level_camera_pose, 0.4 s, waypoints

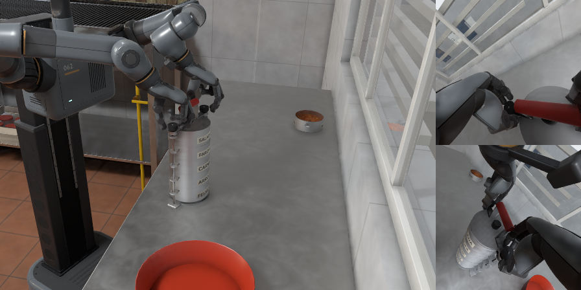R -104 498 1034, 0 100 0, 98 0 20, 32, tips 16 23 124, 26 71 125, 6 71 125, -13 40 67. L -23 498 1159, 0 100 1, -99 0 -14, 32, tips 17 -22 123, 26 -71 125, 6 -71 124, -13 -40 67. Base. Camera 764, 2 47 88, 100 -3 0
R474625509500600500598500520032t500500500i500500500m500500500r500500500 L494625540500600501401500486032t500500500i500500500m500500500r500500500 B500500500

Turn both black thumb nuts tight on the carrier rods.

R474625509500600500598500521021t500505500i500495500m500494500 L494625539500600501401500486023t500496500i499506499m500505500
